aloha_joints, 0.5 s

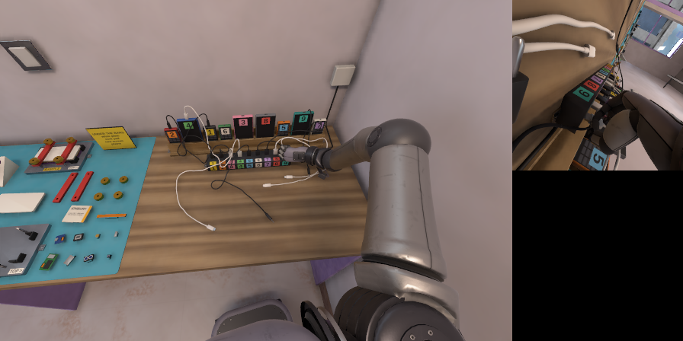R joints 105 35 3 75 -89 56 -45, 616 -265 901, 91 1 -42, 0 100 4, 0, tips 15 33 89, 16 42 91, 5 36 60, -8 34 54. Torso joints 820. Base. Head -15 53. Camera 123 -21 1485, 58 -15 -80, -26 -97 0
[1.835, 0.607, 0.056, 1.315, -1.549, 0.971, -0.784, 0.00, 0.015, 0.033, 0.089, 0.016, 0.042, 0.091, 0.005, 0.036, 0.060, -0.008, 0.034, 0.054, 0.820, 0.000, 0.000, 0.000, -0.262, 0.925]

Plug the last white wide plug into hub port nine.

[1.879, 0.634, 0.095, 1.428, -1.388, 0.873, -0.940, 0.00, 0.016, 0.041, 0.086, 0.018, 0.036, 0.087, 0.005, 0.036, 0.057, -0.008, 0.034, 0.050, 0.820, 0.000, 0.000, 0.000, -0.262, 0.925]
